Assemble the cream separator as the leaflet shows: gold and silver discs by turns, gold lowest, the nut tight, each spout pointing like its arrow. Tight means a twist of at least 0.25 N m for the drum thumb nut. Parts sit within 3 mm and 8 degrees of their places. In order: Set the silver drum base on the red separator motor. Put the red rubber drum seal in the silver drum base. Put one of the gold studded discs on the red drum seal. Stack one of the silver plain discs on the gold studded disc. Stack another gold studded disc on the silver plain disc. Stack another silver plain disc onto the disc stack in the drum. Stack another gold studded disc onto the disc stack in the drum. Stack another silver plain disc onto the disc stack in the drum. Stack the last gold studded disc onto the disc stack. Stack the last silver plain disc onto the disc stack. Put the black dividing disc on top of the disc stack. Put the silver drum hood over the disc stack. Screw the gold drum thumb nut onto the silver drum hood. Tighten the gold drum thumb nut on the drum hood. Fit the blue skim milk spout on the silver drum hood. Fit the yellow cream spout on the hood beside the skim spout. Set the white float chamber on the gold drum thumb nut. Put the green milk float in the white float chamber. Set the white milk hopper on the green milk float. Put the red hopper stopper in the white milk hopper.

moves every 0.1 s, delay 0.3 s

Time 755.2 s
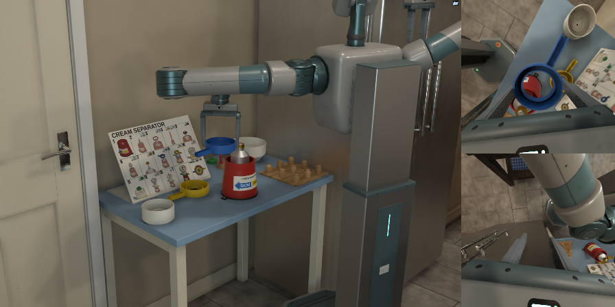C518 R682569809500600500414500449060e749535769 L488664765499600500401499510119e449587690

L535518524500504499500
L521517512
L510510504501501499500
hold
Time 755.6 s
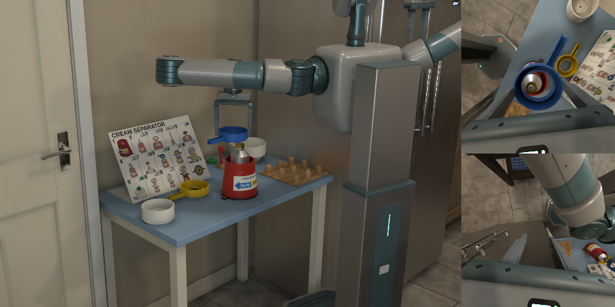C518 R682570810500600500414500449060e749535769 L501660781499600500401499515119e446583718

hold
hold
hold
L500513499
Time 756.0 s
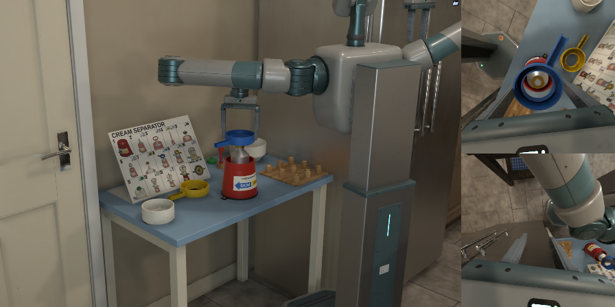C518 R682569810500600500414500449060e749535768 L506664784499600500401499517119e446585726

L500527499
L500541498
L500546499e501525505
L500542499e501520505
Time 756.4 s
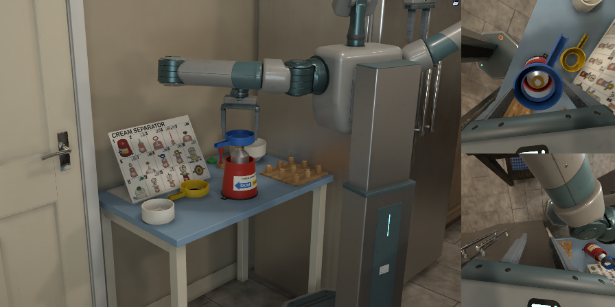C518 R683570810500600500414500449060e749535768 L506665784499600500401499517119e446585726

L501532499
L501518499
hold
hold
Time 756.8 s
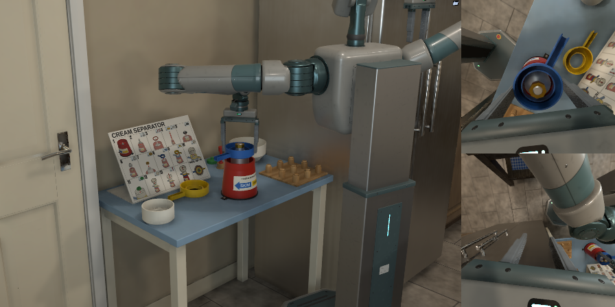C518 R682569810500600500414500449060e749535769 L506681784500600500401500517119e447594728

hold
hold
L500500499500500500510
hold
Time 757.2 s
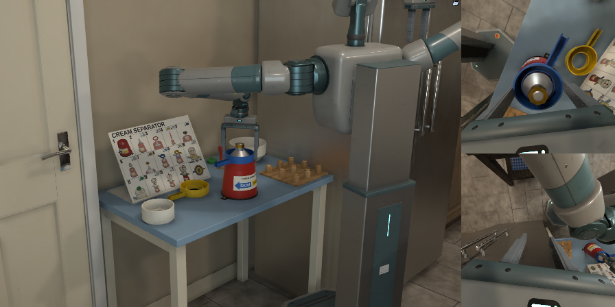C518 R683569809500600500414500449060e749535768 L506684784499600500401499517119e447595728

hold
L501499499
L501492499
L501479499
L495464499500498500500
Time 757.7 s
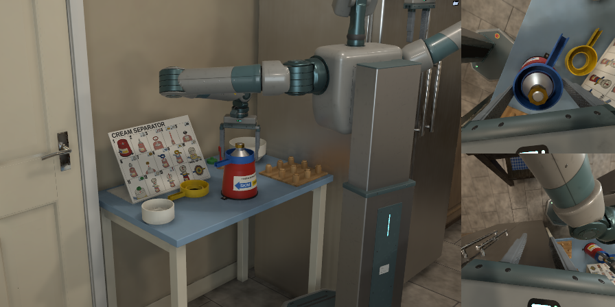C518 R682569810500600500414500449060e749535769 L506684784499600500401499517128e447595728

L485451499500495500500
L471448500500492500500
L457454500500490500500
L446467500500490500500
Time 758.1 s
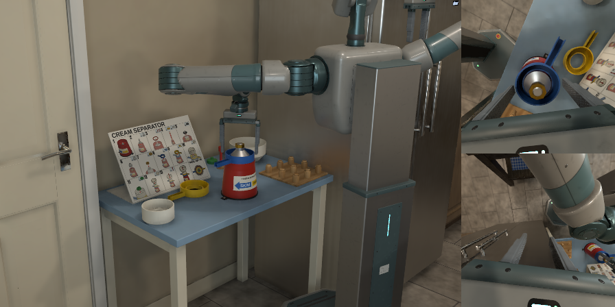C518 R682570810500600500414500449060e749535769 L505677784499600500401499516128e447593727

L438483500500489500500e501493460
L436501500500490501500e501499466
L438518500500490501500e502505476
L445534499500491501500
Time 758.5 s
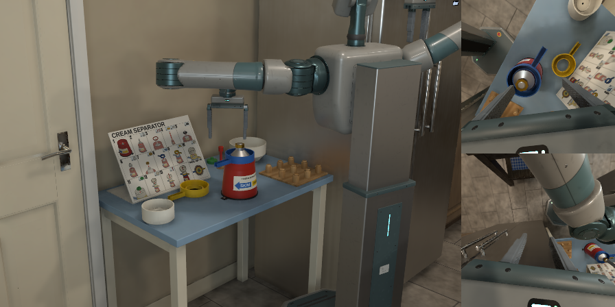C518 R683569809500600500414500449060e749535769 L488662784500600500400500503128e446585712

L453547499500492501500
L463556499500493501500
L471562500500494501500
L480566499500494501500
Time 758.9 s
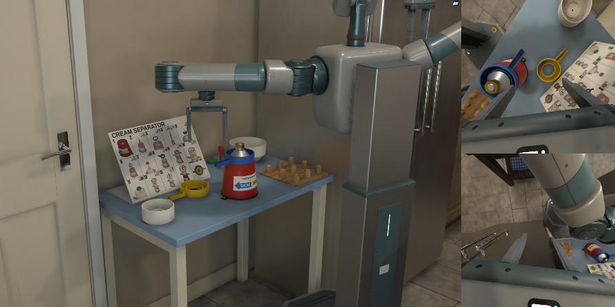C518 R682570809500600500414500449060e749535769 L471669785500600500400500494128e446586705

L487568499501495501500e500521513
L492565499501496501500
L496557500
L499542499
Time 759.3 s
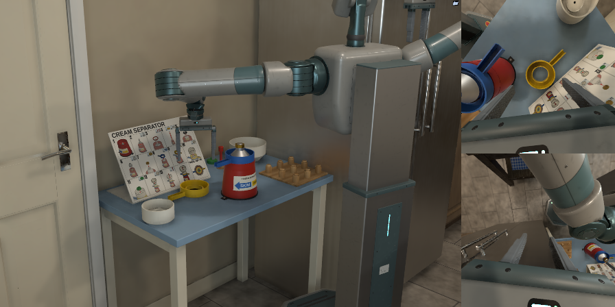C518 R682569809500600500414500449060e749535768 L461690785500600499401500486128e446593706

L501524499
L501509499
hold
hold
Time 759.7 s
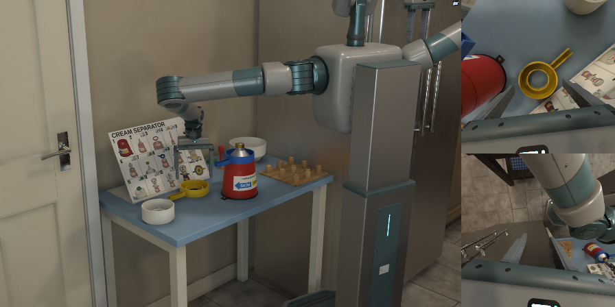C518 R682569810500600500414500449060e749535769 L459708785500600499401500483128e447600711

hold
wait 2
L501499500
hold
hold
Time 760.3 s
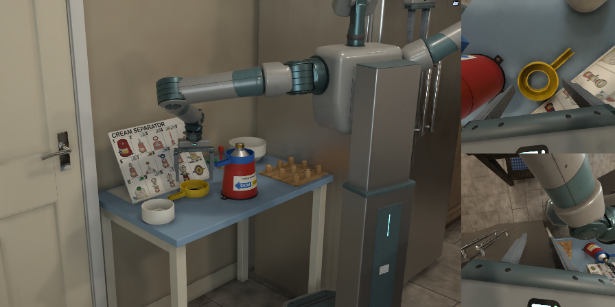C518 R682569809500600500414500449060e749535769 L459709785499600500401499483128e447601711

L501511500
L501522499
L501530499
L501529500
L500520499
hold
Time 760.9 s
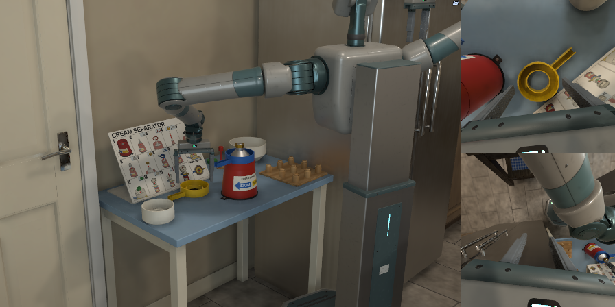C518 R682569809500600500414500449060e749535769 L460712785499600500401499483128e447602713

hold
L501500500500500500484
hold
L501499500
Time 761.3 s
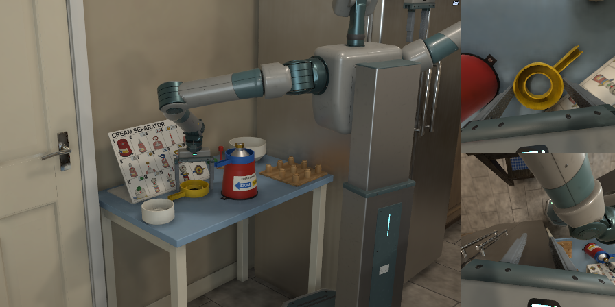C518 R682569810500600500414500449060e749535769 L459720785499600500401499483128e447606715

hold
hold
hold
L500490499
L501479499500499500500
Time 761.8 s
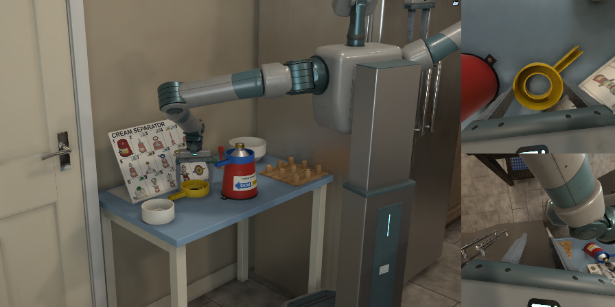C518 R682569810500600500414500449060e749535769 L460720785499600500401499483119e447606715

L501462500500495500500
L503450500500489500500e498479488
L506440499500478500500e498475485
L510435499500468500500
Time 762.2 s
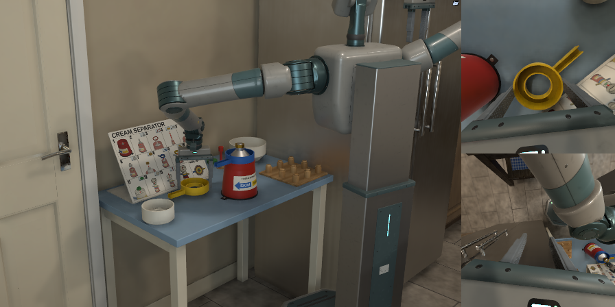C518 R682569810500600500414500449060e749535769 L460717785499600500402499483119e447605714

L514433499500459500500
L518433499499454500500
L523437499499451500500
L527442499499450500500
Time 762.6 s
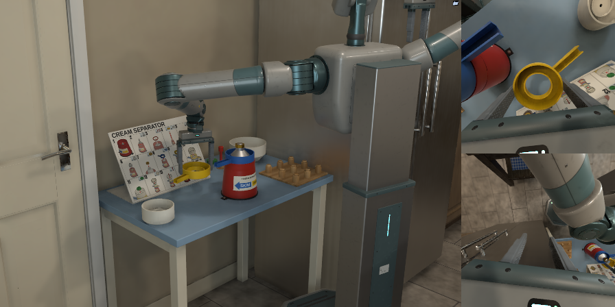C518 R682569809500600500414500449060e749535769 L461697785499600500410499457119e447598709

L530448499500450499500e499483502
L532454499500449499500
L534460499500449499500
L536466499500449500500
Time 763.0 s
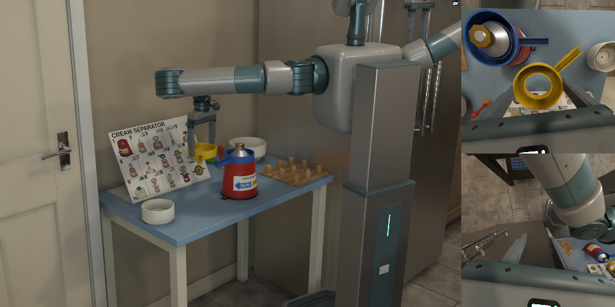C518 R682569809500600500414500449060e749535769 L470674785499600499453499412119e446590706

L537473499500449500500
L538478499500449500500e499491517
L537484499500449499500e500490519
L536488499500449499500
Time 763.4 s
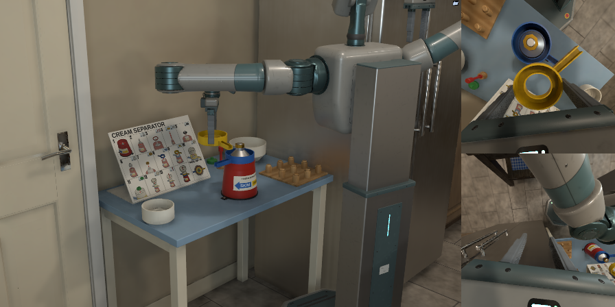C518 R682569809500600500414500449060e749535769 L480664785500600500503500400119e446587707

L534493499500448499500
L532496499500448499500
L530501499500448500500
L527505498500449500500
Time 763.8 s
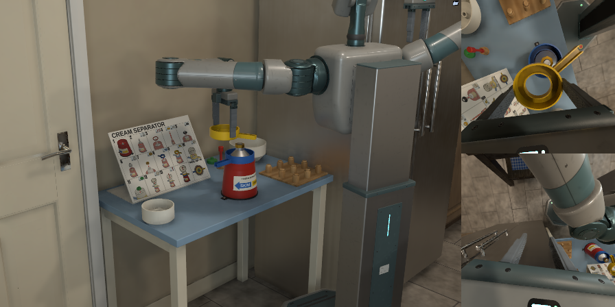C518 R682570810500600500414500449060e749535769 L492658785500600499559500419119e446584713

L523508499500449500500e501503519
L519510499500451499500e501503514
L514512499500458499500
L509513499500468500500
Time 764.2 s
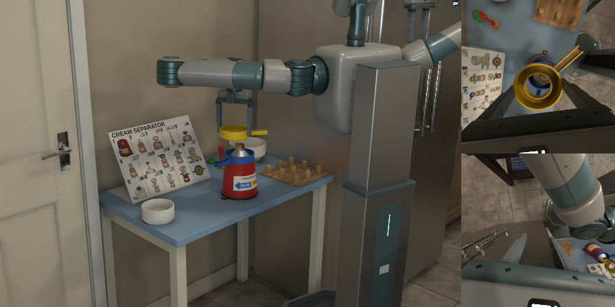C518 R682569810500600500414500449060e749535769 L503660784500600500596500473119e446585722

L505509499500481500500
hold
L501501499
L500499499501499500500
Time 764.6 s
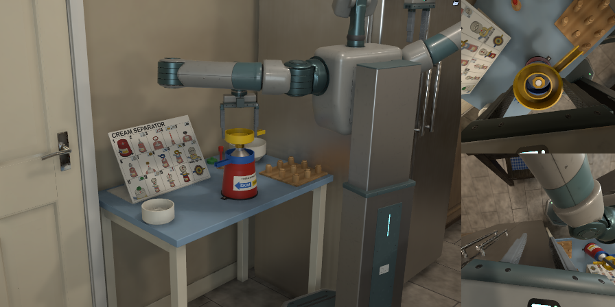C518 R682569810500600500414500449060e749535768 L506663784501600500599499512119e446586724

L500499499
hold
hold
L501508499
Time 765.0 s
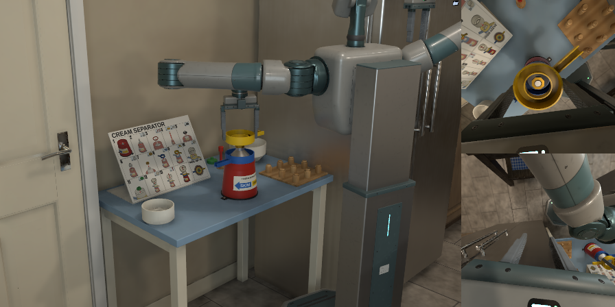C518 R682569810500600500414500449060e749535768 L506664784501600500599499517119e446587725

L501517498
L500525498
L500528498
L500525499
L501519499
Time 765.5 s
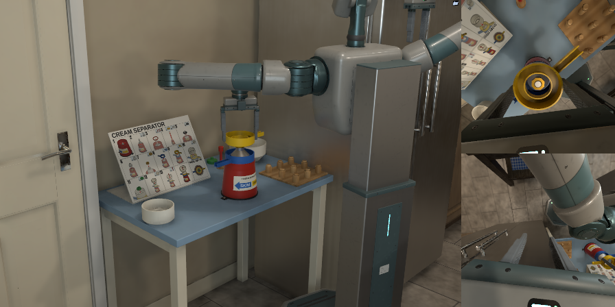C518 R683569810500600500414500449060e749535768 L506666784501600500599499517119e446589725

L501511499
hold
hold
hold
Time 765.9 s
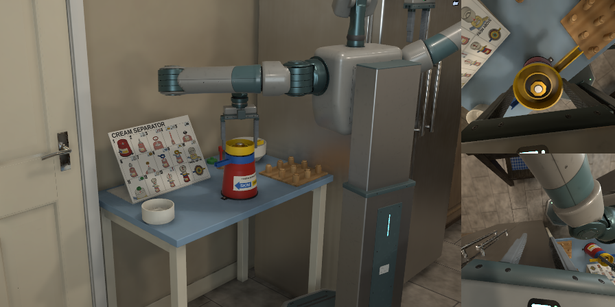C518 R682569810500600500414500449060e749535768 L506675784501600500599499517119e446594725

hold
L500499499500500500510
hold
hold
hold
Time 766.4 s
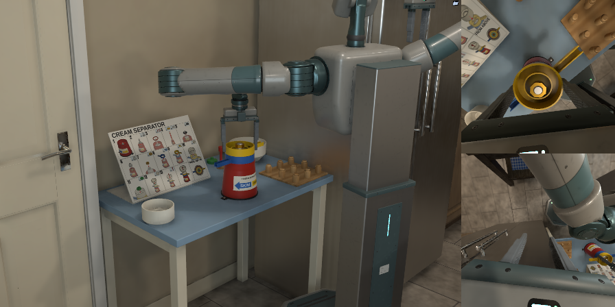C518 R682569809500600500414500449060e749535768 L506677784501600500599499517119e446595725

L500492499
L500479499e500485500
L495468494500502500500
L485462486500506500500
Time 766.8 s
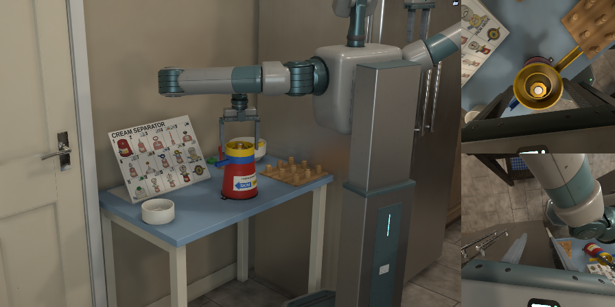C518 R682570810500600500414500449060e749535768 L506676784501600500599499517128e446594725

L471469475500509500500
L458481464500511500500
L450496457500511500500
L446506454500510500500
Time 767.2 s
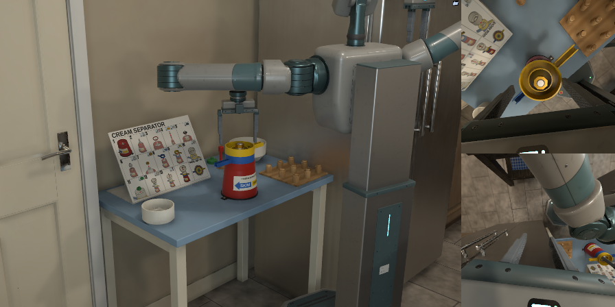C518 R683570810500600500414500449060e749535769 L504667782501600500599499513128e446589722

L446513454499509500500
L447518455499508501500
L448521456499508501500
L448523456500507501500
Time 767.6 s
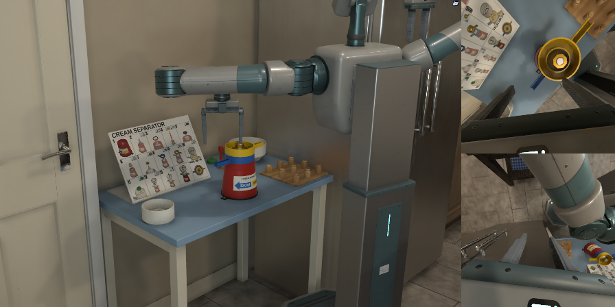C518 R682569809500600500414500449060e749535769 L487665768502600501600498501128e448588696

L448525456500507501500
L449527456500507501500
L450529457500507501500
L450530457500507501500e518501470
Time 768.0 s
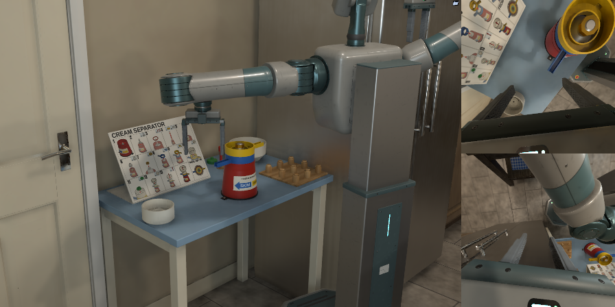C518 R682569809500600500414500449060e749535769 L469672754502600500600498492128e455590674

Re499500499 L451532458500508501500e515503476
L452534459500508501500
L454537461500509501500
L455540461500509501500
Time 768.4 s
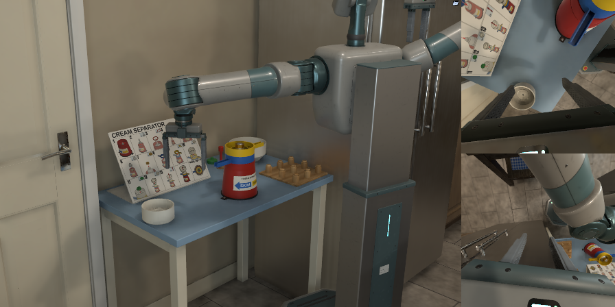C518 R682569809500600500414500449060e749535769 L452683740502600500599498484128e461590661

L461541467500509501500
L469540474500509501500
L480532483500507501500
L490519491
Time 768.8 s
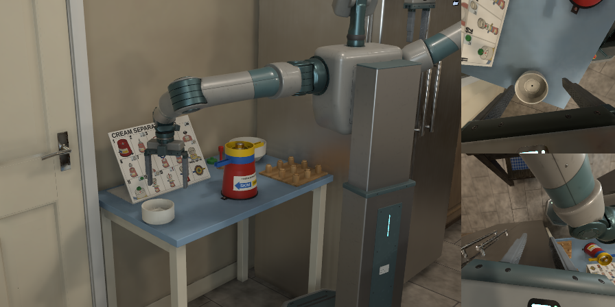C518 R682569809500600500414500449060e749535768 L435697725502600500596498472128e464591656

hold
hold
L501499500
hold
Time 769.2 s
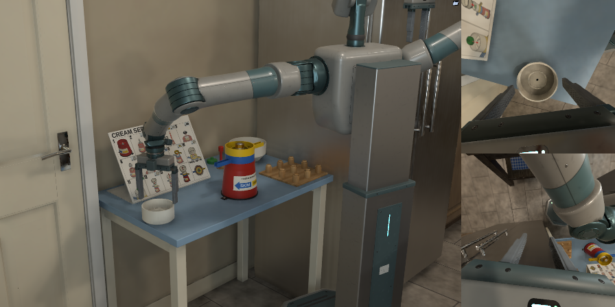C518 R682569809500600500414500449060e749535768 L430706721501600500594499467128e462591659

hold
hold
L501499501
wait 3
L501510501
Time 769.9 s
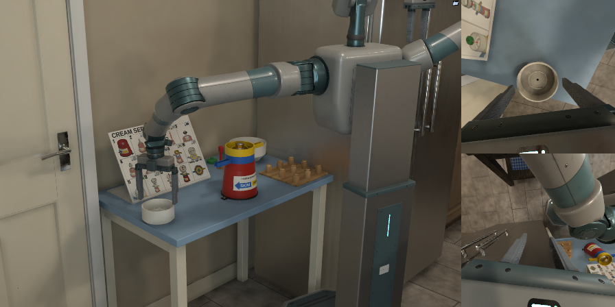C518 R682569809500600500414500449060e749535768 L429706721501600500594499467128e462592659

L500521501
L500528501
L500527500
L500518500
L501509499
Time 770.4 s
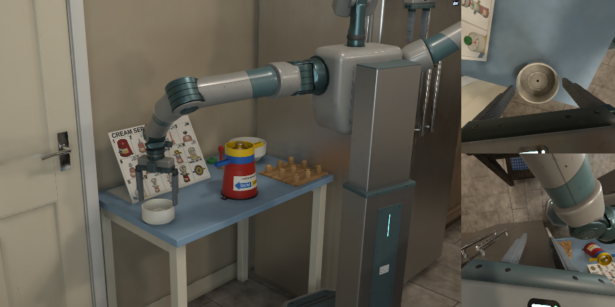C518 R682569809500600500414500449060e749535768 L429710721501600500594499467128e460593662

hold
L501499500500500500484
hold
hold
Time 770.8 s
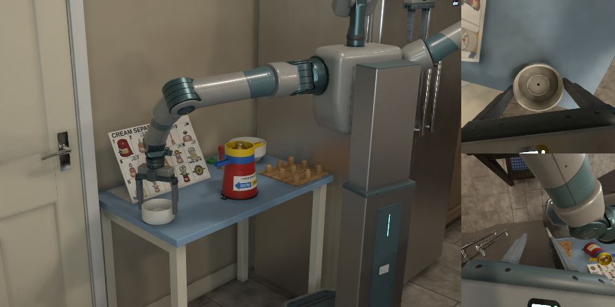C518 R682569809500600500414500449060e749535768 L429716721501600500594499467128e459594665

hold
L501497500
L501489500
L503479501
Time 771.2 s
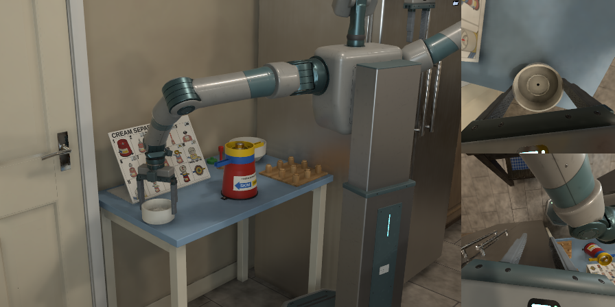C518 R682569809500600500414500449060e749535768 L429716721501600500594499467120e459594665

L510465507
L520454515
L528447522
Re501500500 L535446528e508498488
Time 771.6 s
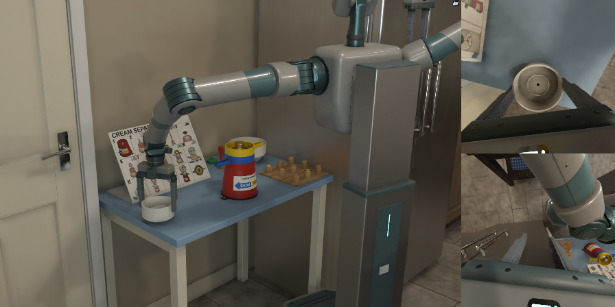C518 R682569809500600500414500449060e749535768 L430713722501600500594499467120e460593663

L539448531
L541450533
L543453534
L544454535
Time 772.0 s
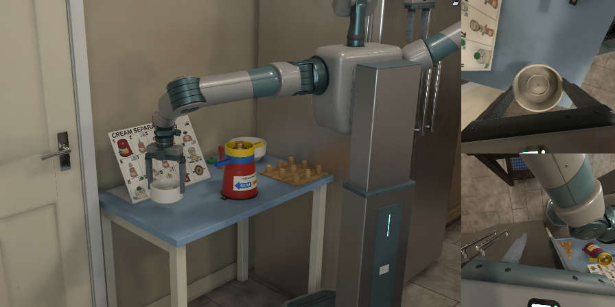C518 R682569809500600500414500449060e749535768 L439696729501600500594499467120e463591658

L546456536
L546457537
L547459538
L548461538
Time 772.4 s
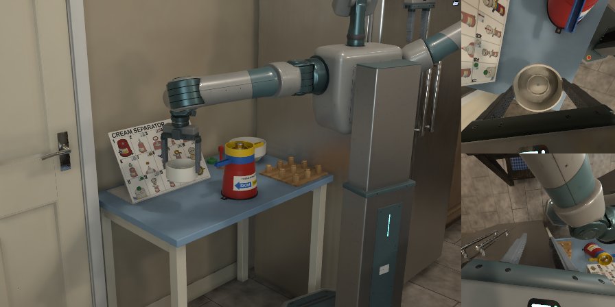C518 R682569809500600500414500449060e749534768 L453680741501600500594499467120e462591659

L549463539
Re500500500 L549464539e478491553
L550466540e479487560
L551468540e481483566
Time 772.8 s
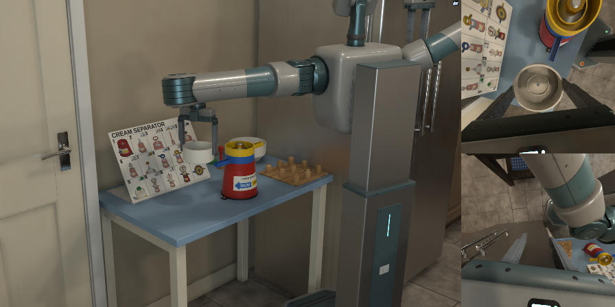C518 R682569809500600500414500449060e749534768 L468667753501600500594499467120e457590668

L553472541
L554478542
L553488542
L550500539
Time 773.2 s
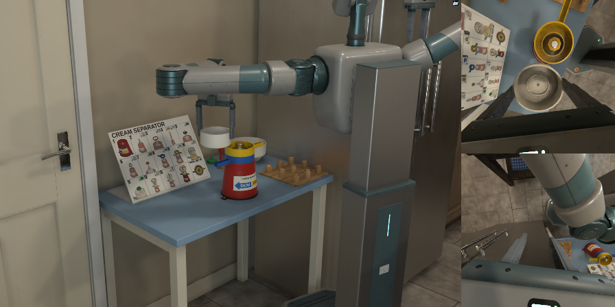C518 R682569809500600500414500449060e749534768 L485656767501600500594499467120e450586687

L539515530
L526525519
L513522508
L505513502501500500500
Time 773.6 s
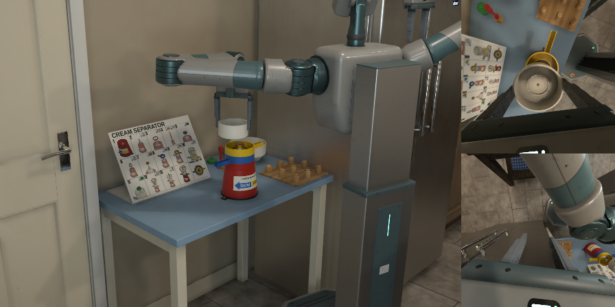C518 R682570810500600500414500449060e749534768 L502652781501600499594499467120e446582714

hold
L501500499
hold
hold
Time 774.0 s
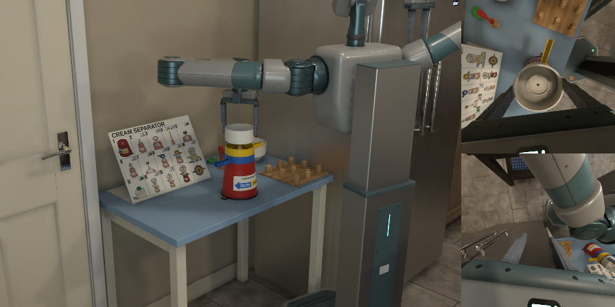C518 R682569809500600500414500449060e749535768 L506659784501600500594499467120e446585725

L500506499e501500502
L500512499
L501516499
L501515499
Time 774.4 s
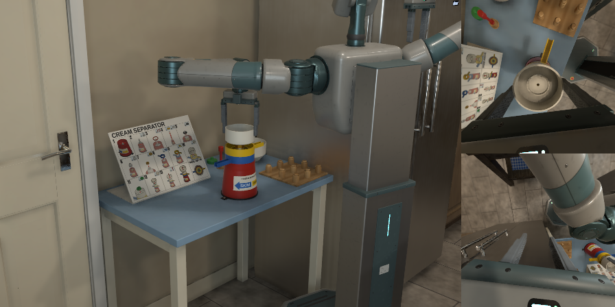C518 R682570810500600500414500449060e749535768 L507660785501600500594499467120e446585725

L500510499
L500505499
hold
hold
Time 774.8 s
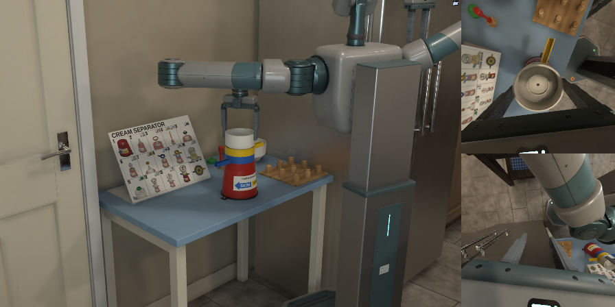C518 R682569810500600500414500449060e749535768 L507664784501600500594499466120e446587726

hold
hold
hold
L500500498
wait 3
L500500499500500500510
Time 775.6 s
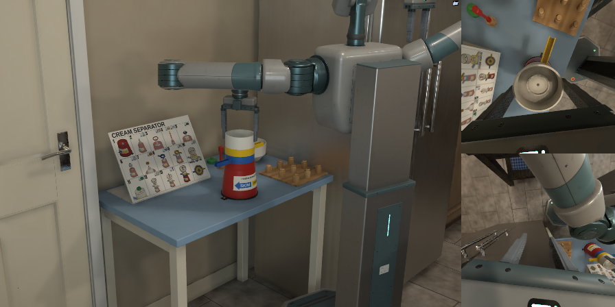C518 R682569810500600500414500449060e749535768 L507665784501600500594499467120e446588725

hold
hold
hold
hold
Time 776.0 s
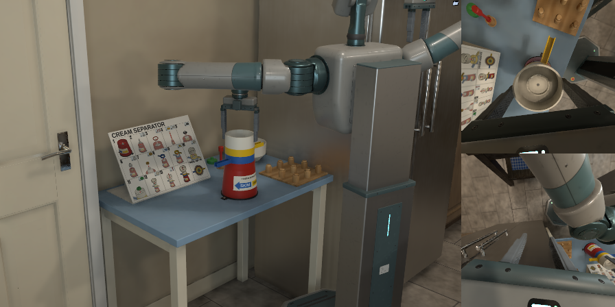C518 R683570810500600500414500449060e749535768 L507665784501600500594499467128e446588725

hold
L501485499
L500471500500502500500
L497460508500511500500
L493460519500522500460
L488469537500533500460e504481524
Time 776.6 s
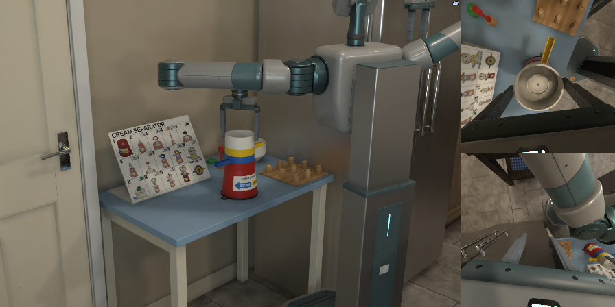C518 R682569810500600500414500449060e749535768 L507663784501600500594499467128e446588725

L483481552500540500460e506487535
L479494563500540500480e507496542
L478504566500538500500e509501545
L477511567501534501500
